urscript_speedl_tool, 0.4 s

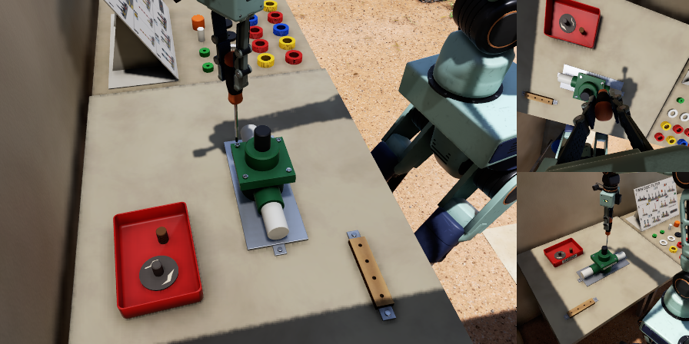R -42 448 643, 0 100 0, -70 0 72, 28. Base. Camera 717, 0 74 67, 100 -1 0

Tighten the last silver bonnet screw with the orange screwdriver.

speedl(in_tool([0.001, -0.003, -0.001, 0.00, 0.00, -2.09]), a=5)
rq_move(255)
set_base([0.000, 0.000, 0.000])
